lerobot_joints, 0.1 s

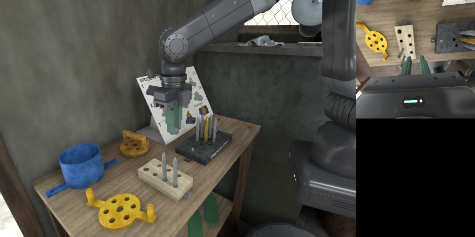R joints -28 35 84 0 61 44, 529 177 179, 0 -1 -100, -26 -97 1, 22. Torso joints 443. Camera 332 614 418, 36 -84 -41, -92 -39 0
{"j1.pos": -28.3, "j2.pos": 35.2, "j3.pos": 84.2, "j4.pos": -0.4, "j5.pos": 60.7, "j6.pos": 43.5, "grip.pos": 20, "t1.pos": 443.1}

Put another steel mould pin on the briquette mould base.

{"j1.pos": -32.3, "j2.pos": 37.8, "j3.pos": 81.1, "j4.pos": -0.1, "j5.pos": 61.1, "j6.pos": 47.3, "grip.pos": 20, "t1.pos": 443.1}
